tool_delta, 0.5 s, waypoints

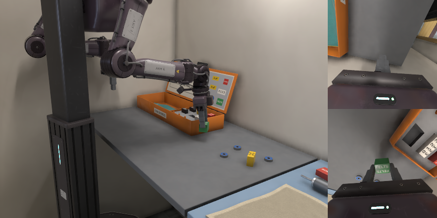R 167 400 1144, 13 99 -4, 32 0 95, 41. L -258 326 1477, 0 100 0, -76 0 -65, 0. Base. Camera 1278, 0 29 96, 100 -1 0

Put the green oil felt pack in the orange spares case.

R515527456494497464497 L500500500500500500503 B500500500
